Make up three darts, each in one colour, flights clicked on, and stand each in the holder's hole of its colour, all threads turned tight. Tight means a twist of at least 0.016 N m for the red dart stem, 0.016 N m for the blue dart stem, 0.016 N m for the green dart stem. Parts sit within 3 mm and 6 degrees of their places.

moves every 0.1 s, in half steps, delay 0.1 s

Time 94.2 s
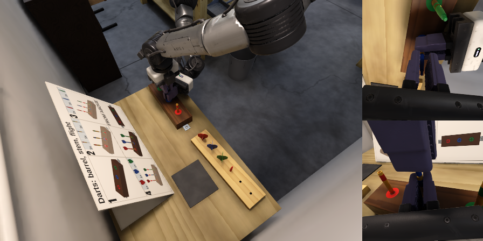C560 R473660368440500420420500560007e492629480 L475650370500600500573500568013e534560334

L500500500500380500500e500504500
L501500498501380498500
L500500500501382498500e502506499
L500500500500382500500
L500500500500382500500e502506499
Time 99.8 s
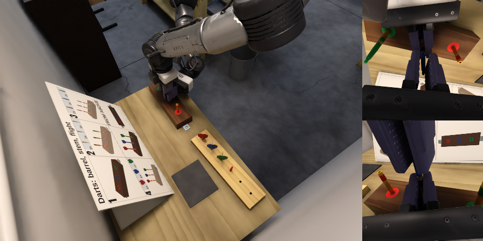C560 R473660368440500420420500560007e492629480 L475650370500600500569500427013e532558334

L502502501500380500500e500504500
L500500500500380500500
L498498499500382500500
L500500500501380498500e502504499
L500500500501380498500
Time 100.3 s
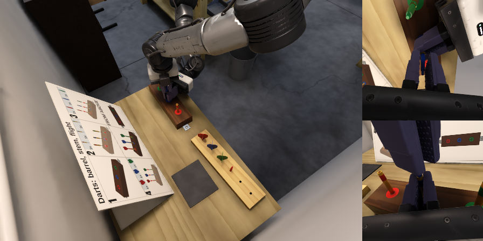C560 R473660368440500420420500560007e492629480 L475650370500600500596500530013e533559334

L500500500500382500500e500502500
L501500498500382500500
L500500500500380500500
L500500500500380500500e500506500
L500500500500380500500
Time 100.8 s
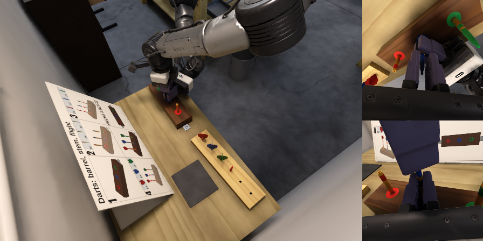C560 R473660368440500420420500560007e492629480 L475650370500600500515500599013e534561334

L500500500500382500500
L502502501501382498500e502504499
L499500502500380500500
L498498499500380500500
L502500501500382500500e505506497
